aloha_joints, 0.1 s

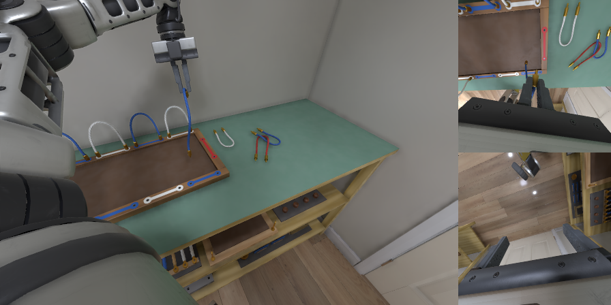R joints -3 134 6 132 -53 64 -109, 300 -290 1054, 0 0 -100, 56 83 0, 110. L joints 127 61 -122 64 -62 105 48, 445 449 1107, -10 -22 -97, 72 -69 8, 11. Torso joints 418. Base. Head 35 41. Camera 108 49 1299, 61 44 -66, 58 -81 0
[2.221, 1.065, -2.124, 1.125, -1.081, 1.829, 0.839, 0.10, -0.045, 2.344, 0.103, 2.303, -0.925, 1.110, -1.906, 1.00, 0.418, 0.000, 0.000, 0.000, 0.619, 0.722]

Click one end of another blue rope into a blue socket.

[2.193, 1.056, -2.137, 1.077, -1.078, 1.819, 0.947, 0.00, -0.044, 2.345, 0.104, 2.303, -0.925, 1.111, -1.905, 1.00, 0.418, 0.000, 0.000, 0.000, 0.619, 0.722]
